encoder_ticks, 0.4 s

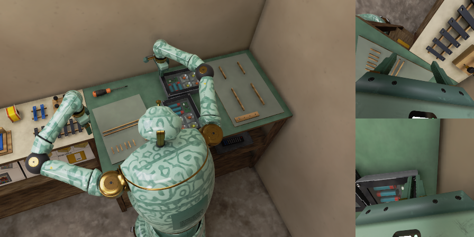R joints 132 30 -118 61 145 -101 152, 689 -279 856, 0 -1 -100, 100 -8 0, 8. L joints 122 51 -79 109 153 -134 32, 524 241 916, 0 0 -100, 98 21 0, 90. Torso joints 120. Base. Camera -296 251 2138, 44 -30 -85, -50 -86 5
3545,2393,707,2746,3695,893,3772,8,3432,2626,1145,3283,3785,522,2412,90,120,0,0,2048

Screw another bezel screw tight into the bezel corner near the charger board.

3532,2401,738,2751,3677,877,3668,15,3432,2627,1145,3283,3785,522,2412,90,120,0,0,2048
